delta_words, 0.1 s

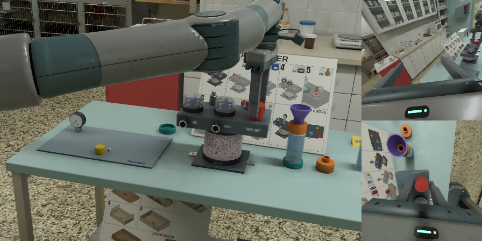R 215 396 1091, -1 100 -1, -45 -1 -90, 53. L -517 132 1315, 81 20 55, 53 17 -83, 128. Base. Camera 575, 1 37 93, 100 -3 0

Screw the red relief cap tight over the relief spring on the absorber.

R right 0 ccw 38 B500500500
